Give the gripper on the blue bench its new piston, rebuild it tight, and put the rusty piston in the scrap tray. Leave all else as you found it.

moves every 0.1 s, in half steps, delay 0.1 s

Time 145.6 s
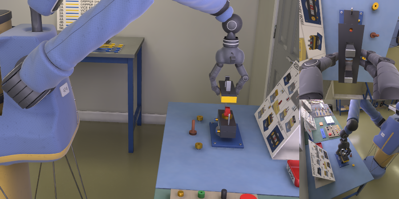C520 R578628621501600501401501512052t500462676i515537678m485537678e500515540

R492506447e493504460
R495500474e498504484
R495496494e502504498
Re502502504
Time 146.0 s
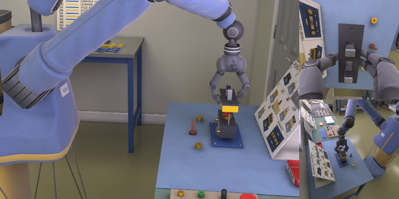C520 R577631611501600501401500512052t500462676i515537678m485537678e499515534

hold
hold
R498498502
R498504502498500500500
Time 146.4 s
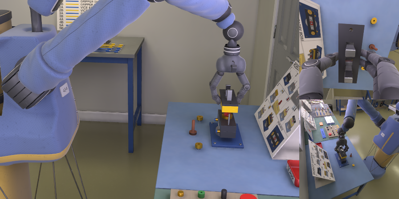C520 R577631611500600500401500512052t500462676i515537678m485537678e499515534

R498506502
R498504502
R498502502
R498502502
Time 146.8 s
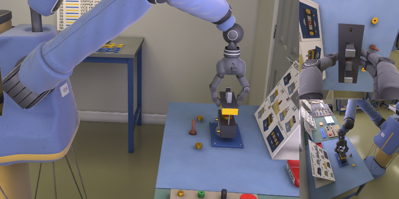C520 R577634611500600499401500512052t500462676i515537678m485537678e501517535

hold
hold
hold
hold
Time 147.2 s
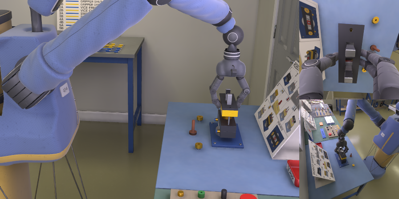C520 R577635611500600499401500512052t500462676i515537678m485537678e501517535

hold
R498498500
R498502500
R498502500
R496496500
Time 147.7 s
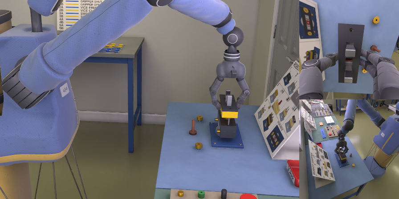C520 R577637611500600499401500512052t500463676i515537678m485537678e502518534

R498492502
R500492504
R499492506
R497492506
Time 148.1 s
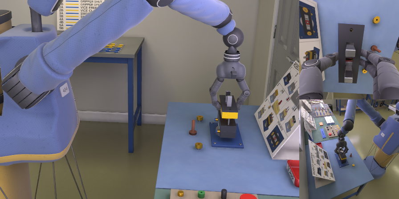C520 R577637611500600499401500512052t500463676i515537678m485537678e502518534

R494492505
R494492501
R496494500
Re505502507
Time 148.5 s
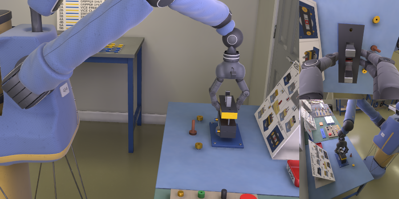C520 R577637611500600499401500512052t500463676i515537678m485537678e502518534

R500494502
hold
hold
hold
R496502502
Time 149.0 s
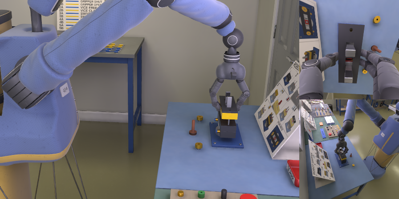C520 R577638611500600499401500512052t500463676i515537678m485537678e502518534

R498514502
R498516502e511512505
R500508502e509508505
R500496500e506506503
